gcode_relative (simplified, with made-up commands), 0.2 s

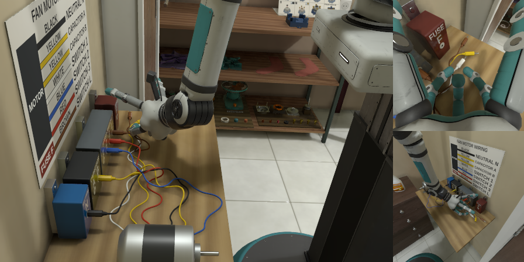R 591 8 45, 49 -67 -56, -74 2 -67, 89, tips 0 -119 127, 112 -36 129, 11 15 146, 12 -17 93, -17 -6 147. Base. Camera 492 847 556, -4 -85 -53, -100 1 7

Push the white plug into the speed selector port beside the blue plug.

G91 G1 X3.3 Y-6.2 Z-4.9 A-0.1 B0.0 C-0.5 S89.4
